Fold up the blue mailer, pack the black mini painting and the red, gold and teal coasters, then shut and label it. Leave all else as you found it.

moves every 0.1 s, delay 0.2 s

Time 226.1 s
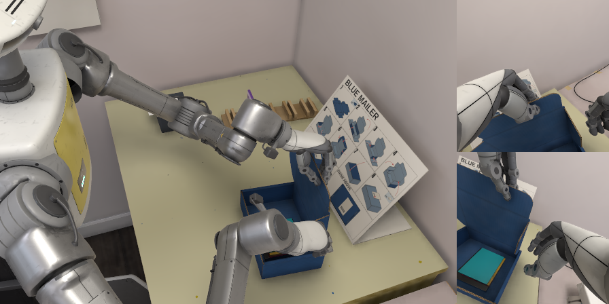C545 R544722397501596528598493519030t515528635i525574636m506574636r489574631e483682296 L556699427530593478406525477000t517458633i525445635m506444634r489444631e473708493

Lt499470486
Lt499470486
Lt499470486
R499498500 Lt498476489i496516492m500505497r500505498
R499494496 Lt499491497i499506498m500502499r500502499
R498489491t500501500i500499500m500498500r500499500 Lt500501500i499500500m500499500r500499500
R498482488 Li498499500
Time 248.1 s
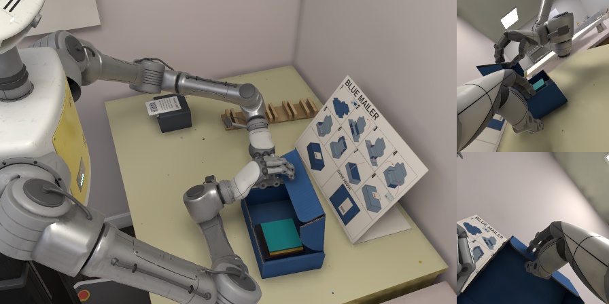C545 R538718447591538518536408516023t516533634i526572635m505573636r489568631e499699352 L526752475510586450484551585060t512487634i524412635m506411635r489411631e437706541

R510504501497500514500t500497500i497503499m502502499r500504500e503494495
R511503501497500513500t499497500i498503500m501501499r500505500e504493496
R510502501497500512500t499496500i499503500m500501499r500506500e504493497
R508502501498500509500t499492500i499507500m500504499r500510500 Lm499510500
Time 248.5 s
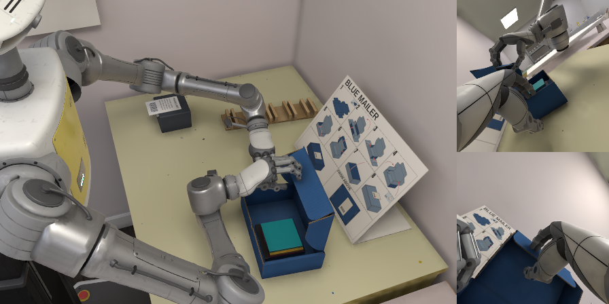C545 R541721448581557516554418519045t514523634i523583634m508585634r489578631e501696349 L526752475510586450484550585060t512487634i524412635m506411635r489411631e437706541

R505501501499500506500t498490500i500508500m499507500r500510500
Rt499494500i500507501r500505500
R501501499500500502500i500504501m499502501
R501501499t500499500i502498501m500499501
